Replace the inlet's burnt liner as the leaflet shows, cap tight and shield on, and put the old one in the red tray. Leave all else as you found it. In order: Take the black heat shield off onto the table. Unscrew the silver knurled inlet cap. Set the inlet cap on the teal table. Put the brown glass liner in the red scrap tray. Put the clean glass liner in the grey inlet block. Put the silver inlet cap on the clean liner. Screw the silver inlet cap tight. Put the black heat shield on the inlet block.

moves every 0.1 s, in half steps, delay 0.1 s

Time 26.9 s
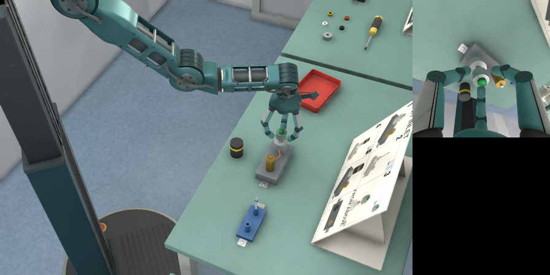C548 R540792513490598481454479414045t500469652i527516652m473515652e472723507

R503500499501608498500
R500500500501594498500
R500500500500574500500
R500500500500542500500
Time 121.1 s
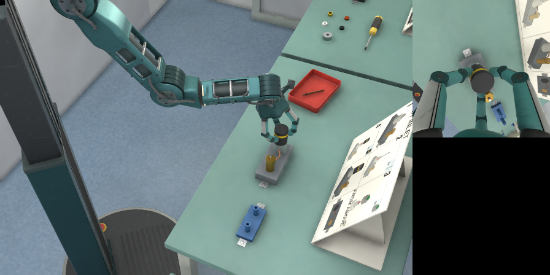C548 R539791513529595492521486403037t500473652i522513652m476514652e460732504

Rt500499500
R500502500t500498500i501501500m499501500
Rt500498500i501501500m498501500
Rt500494500i506503500m495503500
Rt500492499i508505499m493504500
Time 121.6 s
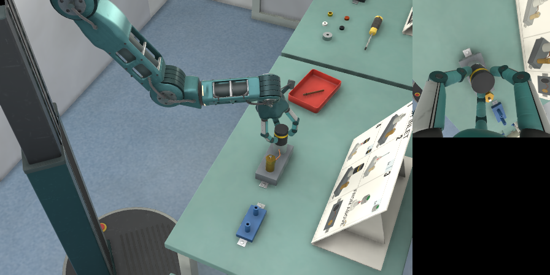C548 R539791513529595492521486403042t500470653i525514653m474515652e460732504

Rt500494500i507504500
Rm498501500
R500498500m499500500
R500492500
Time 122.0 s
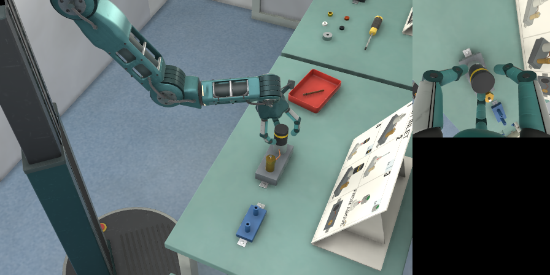C548 R539791513529595492521486403058t500463653i532518653m468519652e460732504

R499482502
R497466501501500498500
R493448501501500496500
R486432498503500488500
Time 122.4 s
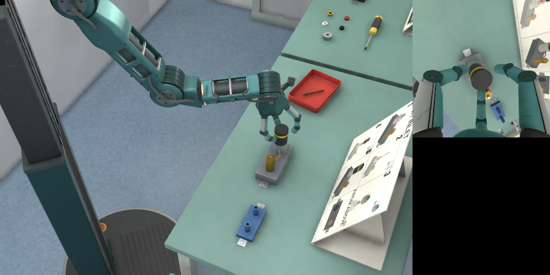C548 R539787514530595493521486403058t500463653i532519653m468519652e460732504

R477422497506498479500
R467416495509498471500
R465412495509498467500
R465412497509498467500
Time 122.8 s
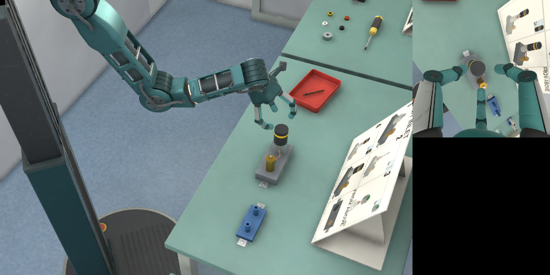C548 R535771513543590497520487403058t500463653i532519653m468519652e451736503

R469420496508496469500
R477440497508498475500
R486462498504498484500
R494482500503500493500
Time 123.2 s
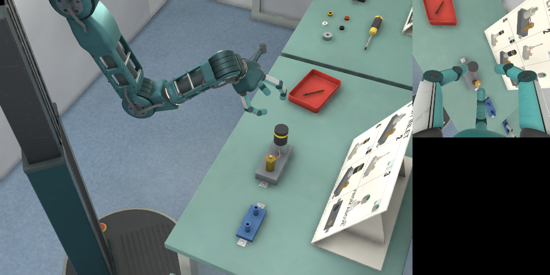C548 R529754513562579503519489402058t500463653i532519653m468519652e440740502

R500496500501500498500
hold
hold
hold
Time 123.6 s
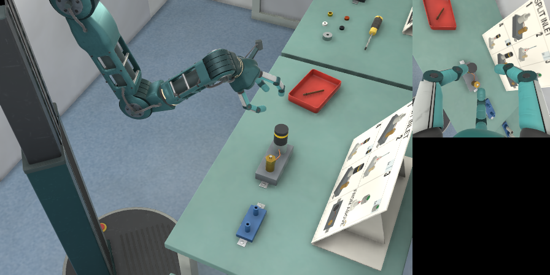C548 R528752513564577504519489402058t500463653i532519653m468519652e439741502

hold
hold
hold
hold
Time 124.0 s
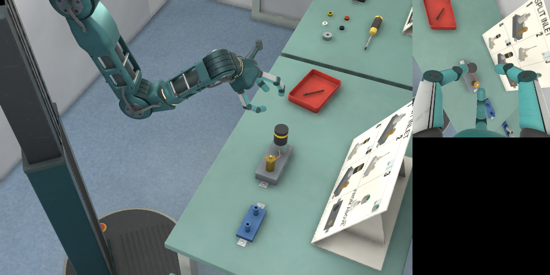C548 R528752513564577504519489402058t500463653i532519653m468519652e439741502

hold
hold
hold
hold
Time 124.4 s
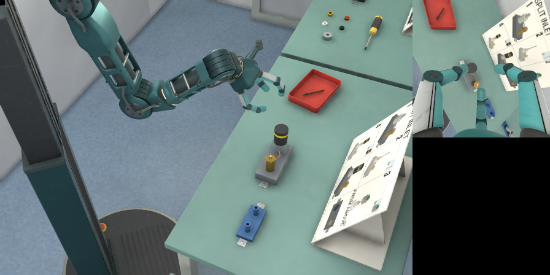C548 R528752513564577504519489402058t500463653i532519653m468519652e439741502

done
